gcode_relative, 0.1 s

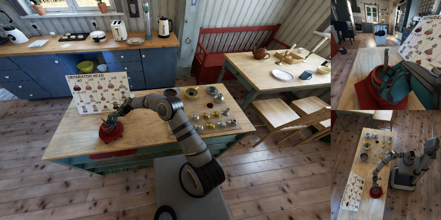R 427 445 87, -55 34 -77, 59 80 -7, 0, tips 15 30 90, 17 44 92, 5 37 54. Base. Head -8 52. Camera 14 149 725, 61 -9 -79, -15 -99 0

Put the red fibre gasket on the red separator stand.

G91 G1 X0.9 Y0.5 Z-1.4 A0.0 B0.0 C0.0 S0.4
